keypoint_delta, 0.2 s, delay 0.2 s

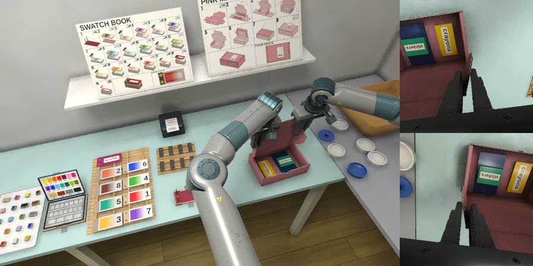R 365 820 712, -5 99 16, -96 0 -28, 16. L 175 821 655, -5 99 16, -96 0 -29, 16. Base. Camera 1763, -5 75 66, 100 7 0

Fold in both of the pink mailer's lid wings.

R507512460472487541501486552 L515511463503488549473487541 B500500500
